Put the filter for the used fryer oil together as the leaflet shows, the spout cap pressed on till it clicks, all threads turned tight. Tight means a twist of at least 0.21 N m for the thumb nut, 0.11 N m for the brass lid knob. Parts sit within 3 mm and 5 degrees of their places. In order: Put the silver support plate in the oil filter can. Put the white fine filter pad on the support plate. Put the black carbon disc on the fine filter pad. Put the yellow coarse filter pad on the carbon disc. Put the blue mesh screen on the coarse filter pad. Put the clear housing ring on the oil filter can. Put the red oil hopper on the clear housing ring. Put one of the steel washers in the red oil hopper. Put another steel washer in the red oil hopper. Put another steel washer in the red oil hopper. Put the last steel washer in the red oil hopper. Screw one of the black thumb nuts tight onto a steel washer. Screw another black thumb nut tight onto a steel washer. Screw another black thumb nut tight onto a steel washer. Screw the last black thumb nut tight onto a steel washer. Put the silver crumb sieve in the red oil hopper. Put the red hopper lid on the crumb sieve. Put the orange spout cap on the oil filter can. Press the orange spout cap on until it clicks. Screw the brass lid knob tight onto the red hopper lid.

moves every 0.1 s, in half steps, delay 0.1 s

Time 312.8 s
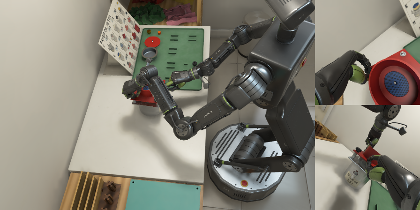C555 R487800484443581489420442485000t533578594i529610621m506540564r490538558l478538555e588771549 L442788470500600501599500483019t516467623i523434625m506432625r490459563l478460557e507767406

L501496496500606500500t501482493i499508498r500500497l501499498
Ri499491503 L500496498502606500500t501480492i499509497m500511496l500500498
L498496500502604500500t500479492i498510497m500512496r500500497l500500498
L498496500502604500500t500488496i499506499m500507498r500500499l500500499
L498496500504606499500t500499500i500501500m500501500r500500501l500500501
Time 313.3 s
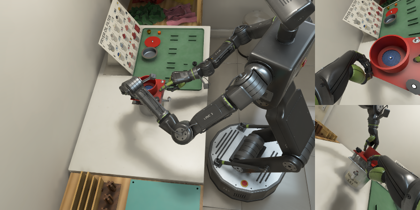C555 R487800484443581489420442485000t533578594i528610621m506540564r490538558l478538555e588771549 L441788469500600499545499410019t518467623i524434624m506433625r490460559l479460553e504760397

L500494502504570499500t500502500i500498500m500498500
L501496502502488500500m500498500
L504498501500424502500e528526459
Ri499491503 L506496499500402502500m500501500
L505496503502398500500
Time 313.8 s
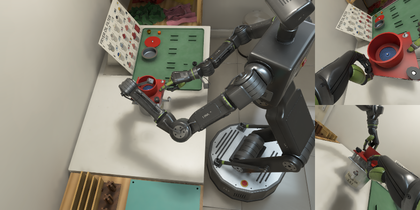C555 R487800484443581489420442485000t533578594i529610621m506540564r490538558l478538555e588771549 L441788469500600499542499409024t518470624i524432625m506431625r490460560l478460555e502758399

L503496503500396500500
L501498502500394500500t497502501i500498501m501500500r500500506l500501505
L502498500500392502500t498491498i499504500m500505499r500500504l500501504
L502496500500420502500t500480493i499510498m500511496r499499501l501500500
Ri499491504 L502496500500498500500t502474490i499514496m500514495r500500497
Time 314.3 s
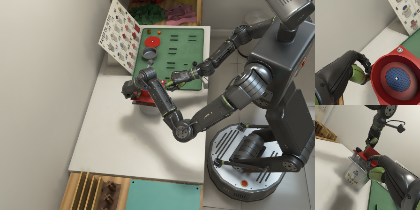C555 R487800484443581489420442485000t533578594i529610621m506540564r490538558l478538555e588771549 L442788469500600501598500482022t516468624i523432625m506431625r490460564l478461558e506765402

L500498498498572500500r500500497
L500496498500602500500i498513496m500514495r500500497l500500498
Ri499490503 L502496499502606500500r500500497l500500498
Ri499489503 L502496500502604500500t501477491m499513495l500500498
L500496502502602499500t501484495i499509498m500509497e479478522
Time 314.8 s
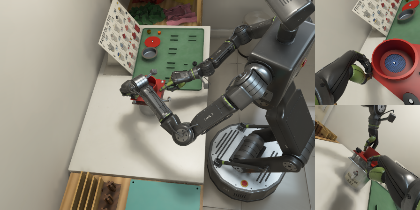C555 R487800484442581489420441485000t533578594i528609622m506540564r490538558l478538555e588771549 L441788469500600500564500424019t517467623i524433625m506433625r490459560l479460554e505760396

Ri499490502 L500496502502602499500t500495498i500502499m500503499r500500501l500500501
Ri499491502 L501496502502596500500t500501500i500498500m501498500
Ri500493502 L503496503501560502500t500502500i500497500m500497500
L504494501502522500500
L504496501500504500500i500501500m500499500
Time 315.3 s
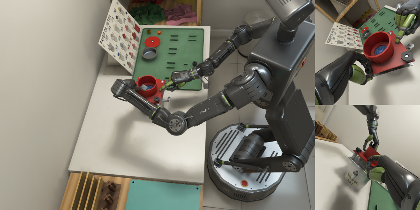C555 R487800484443581489420441485000t533578594i529609622m506540564r490538558l478538555e588771549 L441788469500600501497501400025t517471624i524431625m506431625r490460560l478460555e499754405

Lt500498499m500502500
L502498500500492502500
L502498500498458500500
L504498499498420500500t499497499
L506498501500402502500e536538461
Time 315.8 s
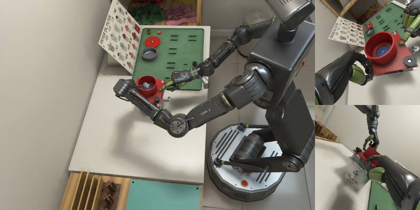C555 R487800484443581489420442485000t533578594i529610621m506540564r490538558l478538555e588771549 L441788469501600500517500402024t516471624i524433625m506432625r490460560l478460555e500755403

L506498501500400502500e532542485
L504498501500398500500t501497500
Ri499491502 L504498501500394500500t499503501i500502500m501500500r500500506l500501505
L502498500500394500500t500496500i499503500m500504499r500500505l501501504
L502498500500398502500t501485496i498508498m500510497r500500501l501500501
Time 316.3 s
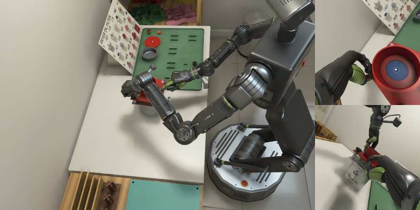C555 R487800484443581489420442485000t533578594i529610621m506540564r490538558l478538555e588771549 L442788470500600501590500457024t515470624i524433625m507430625r491460563l478461557e507764399

L502496499498462501500t503475490i498513496m499515494r500500497l501500497
Ri498491503 L502498499498548500500t502478491i498512496m499513495
Ri498490503 L501498496500596500500t501478491i498513496m500515495r500500497l500500498
L501496496502608500500t500478491i498513496m500515495r500500497l500500498
Ri499490503 L499496498502606500500l500499498
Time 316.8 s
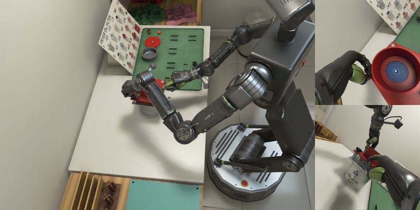C555 R487800484443581489420442485000t533578594i528610621m506540564r490538558l478538555e588771549 L442788469500600500583500444018t517467623i524435625m506432625r491460561l479461555e507764400

L498496500502604500500t500480493i499511497m500513496e479474510
L498496500502604500500t500491497i499504499m500505498
L498496501502602500500t500499500i500499500m500499500r500500501l500501501
Ri499490504 L500496502504544501500t500501500i500496500m500497500
L501496502502458500500
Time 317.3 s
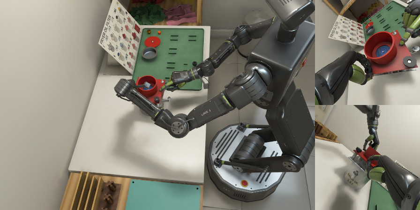C555 R487800484443581489420442485000t533578594i528609621m506540564r490538558l478538555e588771549 L441788469500600499507499400022t517470624i524434625m506432625r491460560l479461554e500756404

L504496499500410500500
Ri499491503 L506496501500400502500m500501500
Ri500491503 L503498503500398502500i499502500e520528492
L501498502502396500500t499501500i500499501m500501500r500500503l500500502
Ri500492502 L501498502502394500500i500498501r499500506l500500505
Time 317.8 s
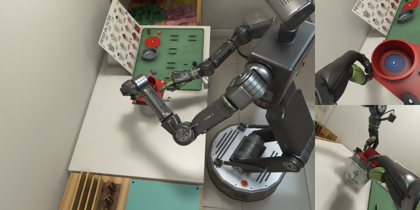C555 R487800484443581489420441485000t533578594i529610622m506540564r490538558l478538555e588771549 L442788469500600500578500437024t517470624i524432625m506430625r491460560l479461555e505761397

L502496500500394502500t500490497i499503499m500506498r499500504l500500503
L502496500498448501500t501479493i499510497m500511496r499499499l500499499
L502496500498534500500t502474490i498514496m499514495r500500497l501499497
L500496498500588500500r500500497
L500496498502604500500t503475490r500500497l501499498
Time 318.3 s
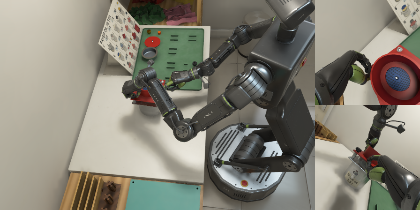C555 R487800484443581489420442485000t533578594i529610621m506540564r490538558l478538555e588771549 L442788469500600500594500465019t516467623i524433625m505433625r490460562l479460556e506765403

L500496498502606499500l500499498
L500496500502602499500t501476490r500499497l500500498
L501496502502602500500t500488496i499507498m501506498r500500499l500500499
L501496502502600500500t499500500i501500500m501500500r500500501l500500501
L503494505502564500500t500502500i500498500m500498500
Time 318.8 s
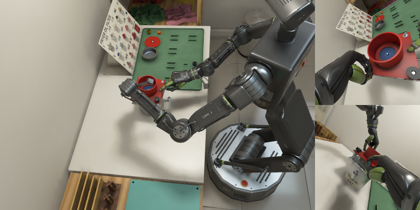C555 R487800484443581489420442485000t533578594i529610621m506540564r490538558l478538555e588771549 L441788469500600500525500403020t517467623i523433625m505433625r490459559l478460554e502757399

L503496503502486500500
L506498501500424502500i500499500r500500501e527526461
L506498499498402501500i500502500m500501500e535542473
L504496501500398502500t500498499
Ri499492503 L504498501500396502500e520534513
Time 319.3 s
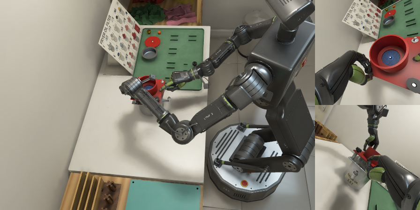C555 R487800484443581489420442485000t533578594i529610621m506540564r490538558l478538555e588771549 L442788469500600500558500419023t517470623i524432625m505431625r490460561l478459555e504760398

L504498501500394500500t498503501i500499500m501500500r500500505l501502505
L502498500500392500500t500492498i499504499m501505498r500500503l501501503
L500496500500418502500t501481494i498510497m501510496r500499500l501500500
L502496499498500501500t502474490i498514496m500514495r500500497
L501496496498572500500t502478492i499512497r500500497l501500498
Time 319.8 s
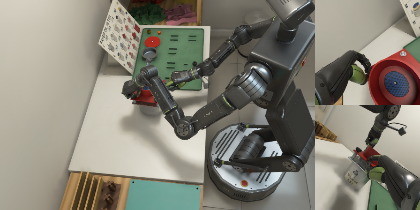C555 R487800484443581489420442485000t533578594i529610621m506540564r490538558l478538555e588771549 L442788470500600501599500487020t516467623i523433625m506431624r490459563l479460557e507768407

L501496496500602500500r500500497l500500498
L501496496502606500500t501477491i498512497l500500498
L500496498502606500500r500500497l500500498
Ri499492502 L500496500502604500500t500484494i498508498m500509497
L498496501502606500500t500495498i500503499m500503499r500500501l500500501
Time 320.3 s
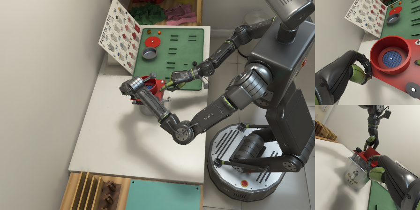C555 R487800484443581489420442485000t533578594i528610622m506540564r490538558l478538555e588771549 L442788469500600499549499413019t517467623i524434625m506432624r490460559l479460554e505761398

L500496502504596499500t500501500i501499500m500499500
Ri500492502 L501494502504558499500t500501500i501498500m500498500
L503494503502520500500
Li500500499
Ri499491503 Li500501500m500502500
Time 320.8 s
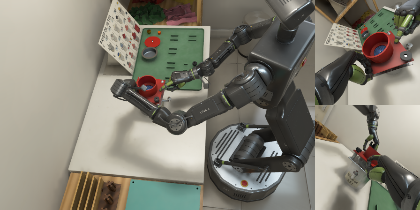C555 R487800484443581489420442485000t533578594i529610621m506540564r490538558l478538555e588771549 L441788469500600500496500400024t517470624i525432625m506430624r490459561l478460555e499755406

L502498500500490500500
L502498500500452500500
L504498501498412501500t499497499
L506498501500400502500e532530458
L504496501500400500500t500497499
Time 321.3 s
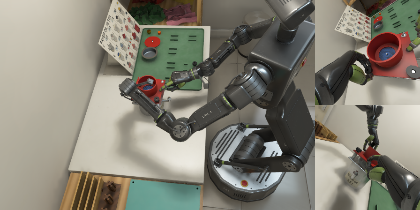C555 R487800484443581489420442485000t533578594i529610621m506540564r490538558l478538555e588771549 L441788469500600499539499408023t516470623i525433625m506431625r490459561l478460555e502758400

Ri500492503 L503498503500396500500t501497499
L503498503500394500500t500499500i499501500r500500505l500501504
L504496501500394500500t501489497i498507499m500507498r500500503l501500503
L502496500500406502500t502478493i498512497m500512496r500499499l501500500
L502498500498482501500t502475491i498514496m499514495r500500497
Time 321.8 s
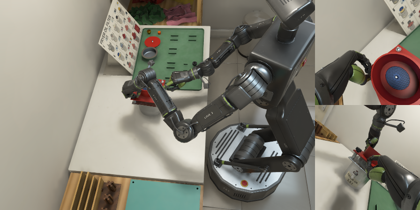C555 R487800484443581489420442485000t533578594i529610621m506540564r490538558l478538555e588771549 L442788470500600501598500479021t516468623i524433625m506431625r490460564l479461558e507765402

L502498499498560500500t502478492r500500497l501500498
L501498496500598498500t502482494i498510497m500511496r500500497l500500498
Ri498491503 L500498498500606498500t501484495m501509497l500500498
L502498500502604500500t500482494m500510497r500500497l500500498
L502498500502602500500t500484495i498509498m500508498
